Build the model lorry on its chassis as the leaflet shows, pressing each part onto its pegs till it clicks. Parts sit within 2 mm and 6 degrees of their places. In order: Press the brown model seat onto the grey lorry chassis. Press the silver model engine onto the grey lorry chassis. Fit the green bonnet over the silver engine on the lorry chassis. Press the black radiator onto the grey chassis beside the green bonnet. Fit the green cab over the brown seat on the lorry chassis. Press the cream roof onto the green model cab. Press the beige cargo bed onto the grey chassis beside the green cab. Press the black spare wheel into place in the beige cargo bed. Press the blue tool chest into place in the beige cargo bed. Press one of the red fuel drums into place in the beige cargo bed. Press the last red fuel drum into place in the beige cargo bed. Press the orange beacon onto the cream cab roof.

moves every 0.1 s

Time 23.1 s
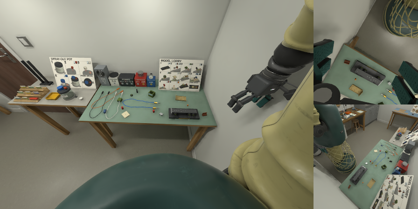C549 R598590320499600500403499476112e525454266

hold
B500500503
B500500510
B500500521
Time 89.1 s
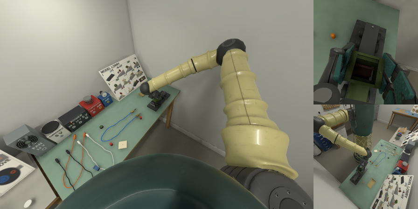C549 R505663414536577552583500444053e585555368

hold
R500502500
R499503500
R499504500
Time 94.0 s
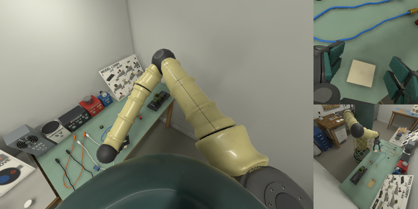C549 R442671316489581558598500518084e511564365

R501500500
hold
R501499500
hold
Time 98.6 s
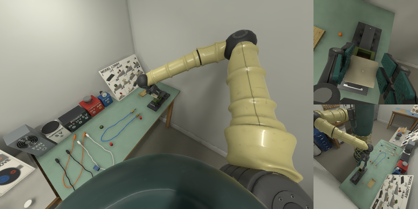C549 R501647408532581549583500445055e589547365

R502513504
R500504500
hold
hold
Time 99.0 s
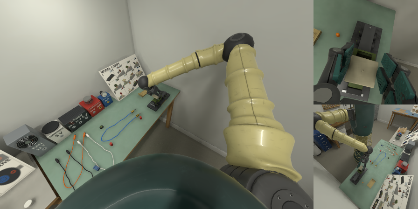C549 R502651409533581548583500444055e589549366

R502500505
R506500511
R508501512
R506503509
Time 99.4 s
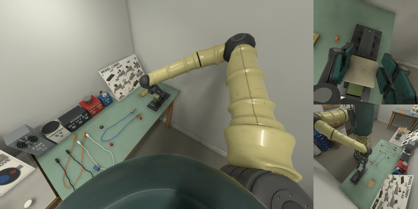C549 R504651413533581548583500444055e590549366

R503503505
R500502502
R499501500
hold
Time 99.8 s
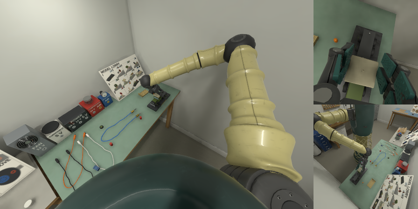C549 R505652414533581548583500444055e590550366

R501500500
hold
hold
R499501499
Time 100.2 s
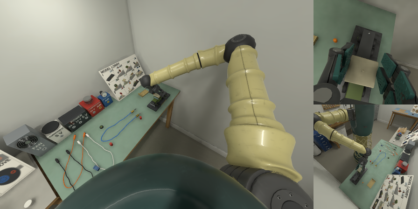C549 R505653414533581549583500444055e591550366

R499502499
R500503500
R500503500
R500504499
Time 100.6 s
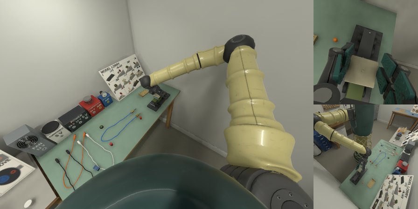C549 R505654414533581549583500444055e590551366

R500505500
R500504500
hold
hold
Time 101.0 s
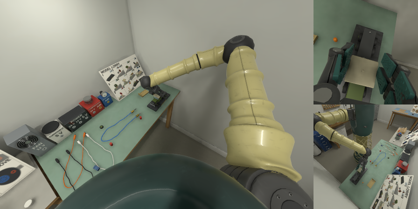C549 R505654414533581549583501444055e590551366

R501502500500500499515
R500500500500500499511
hold
hold
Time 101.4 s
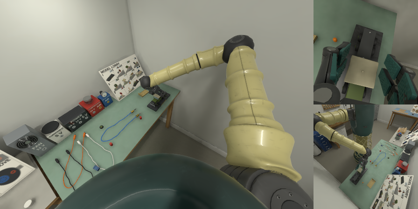C549 R505654414533581549583500444066e590551366

hold
hold
hold
R498485501500501500500
R494472505500501500518
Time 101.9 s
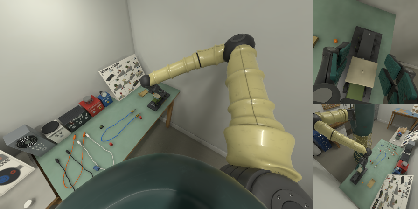C549 R505650415534581549582500443066e590550366

R483473515501501499500
R472484524502502499500e471499507
R465495531502503499500e462507510
R465504532502502498500
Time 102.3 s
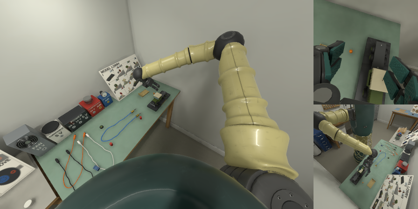C549 R493644426537579549580500440084e579548368

R465508532502502498500
R465511530502502499500
R465517529502501499500
R467523527503501499500
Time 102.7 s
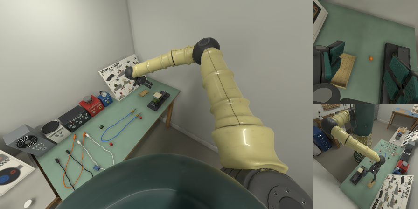C549 R479649438540578549579499438084e559555372

R473530523503502499500
R480534517
R489533509502500500500
R496527503502500500500
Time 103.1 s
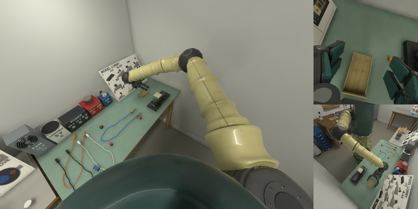C549 R470664445542576550577499436084e545566373

R499516500
R500505499501500500500
hold
hold
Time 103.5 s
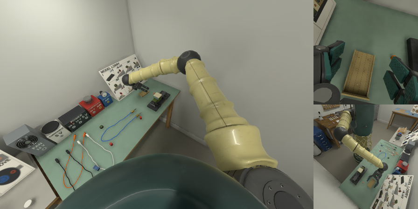C549 R470667445542575551577500436084e543569373

R501506501500500500488
R502512501
R502514500
R501513500
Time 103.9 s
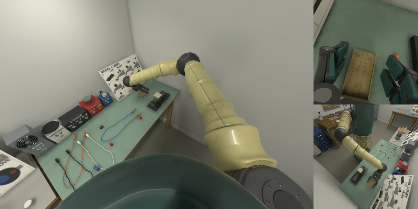C549 R471672446543575550577500436072e543571373

R500513499
R500512499
R500509500
R500506500
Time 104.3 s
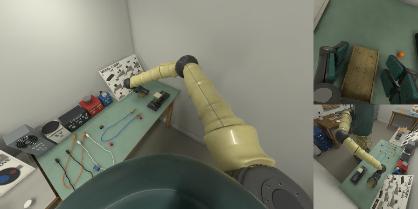C549 R471676446543575550577500436072e542574373

R499503499
hold
R500500500500500500476
R499500500
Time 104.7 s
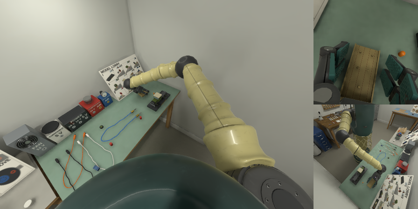C549 R471677446543575550577500436064e542575373

hold
hold
hold
hold
R503484503500499500490
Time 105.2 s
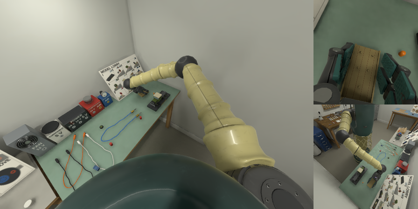C549 R470677446543575550577500436055e541575373

R508468509
R518462518500498500500
R528467525
R535473527500498500500
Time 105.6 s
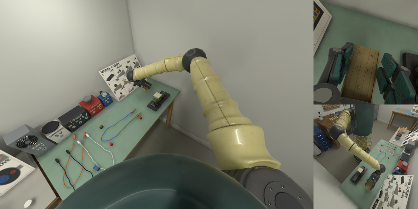C549 R478663453541575552578500438055e549566373

R541477523500498500500
R544480507500498500500
R544484488500498500500
R538489471500498500500
